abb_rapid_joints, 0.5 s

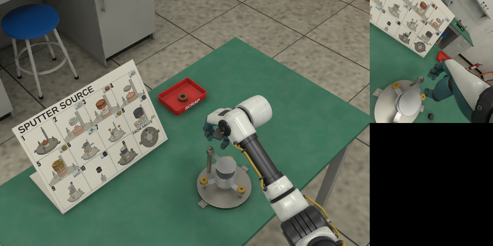R joints 38 31 76 30 -78 -5, 591 -460 161, 0 0 -100, 100 -5 0, 31, tips 15 24 125, 24 70 126, 6 70 126, -10 41 64, -22 39 58. Torso joints 392. Base. Camera 35 178 1166, 50 -45 -74, -68 -73 -1
MoveAbsJ [38.1,31.1,76.1,29.8,-78.0,-4.6], vmax, fine, tool0;
g_MoveTo 31.4;
Set_thumb [15.1,23.7,124.5];
Set_index [23.6,70.2,125.7];
Set_middle [6.2,69.9,125.6];
Set_ring [-9.6,40.9,63.8];
Set_little [-21.6,39.3,58.4];
Set_torso [391.8];
Set_base [0.0,0.0,0.0];

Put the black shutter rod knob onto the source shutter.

MoveAbsJ [32.0,41.9,64.8,46.0,-65.8,-17.7], vmax, fine, tool0;
Set_thumb [15.0,23.8,124.5];
Set_index [23.6,70.8,125.7];
Set_middle [6.1,70.6,125.6];
Set_ring [-9.6,39.8,65.8];
Set_little [-21.0,39.3,59.1];
Set_base [0.0,0.1,0.0];
